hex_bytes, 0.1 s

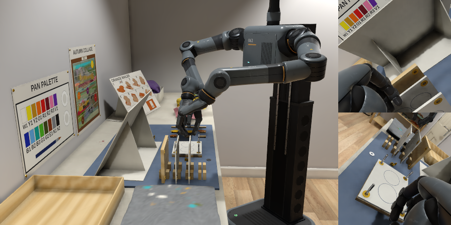R 82 475 1511, -1 100 0, -27 0 -96, 0, tips 18 35 108, 24 51 109, 6 44 75, -13 40 66. L 68 377 1143, 0 100 1, 100 0 -9, 13, tips 17 -32 123, 25 -61 125, 6 -61 125, -14 -61 121. Base. Camera 557, -1 26 97, 100 2 0

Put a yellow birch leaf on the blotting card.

800800800800800800FFF800811800800800800800800800800800800800800800800800800DEB800800800800800800800800800800800800800800800
